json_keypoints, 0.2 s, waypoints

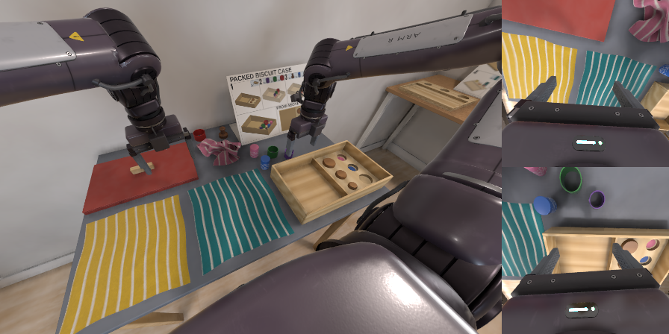R 423 -423 136, -1 1 -100, 0 -100 -1, 103. L 512 -10 198, 0 0 -100, 0 -100 0, 110. Base. Head -30 48. Camera 123 -42 535, 58 -33 -75, -50 -87 0
{"right": {"points": [424.1, -424.1, 256.3, 423.4, -361.9, 136.6, 423.3, -485.1, 136.0]}, "left": {"points": [511.4, -9.8, 318.1, 511.5, -74.6, 198.0, 511.6, 55.4, 198.2]}, "base": [0.0, 0.0, 0.000], "head": [-0.522, 0.839]}

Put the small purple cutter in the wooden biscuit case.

{"right": {"points": [456.6, -438.1, 246.5, 456.3, -392.6, 126.7, 456.2, -482.6, 126.4]}, "left": {"points": [511.7, -9.7, 317.9, 511.8, -74.7, 197.8, 511.9, 55.3, 197.9]}, "head": [-0.520, 0.838]}
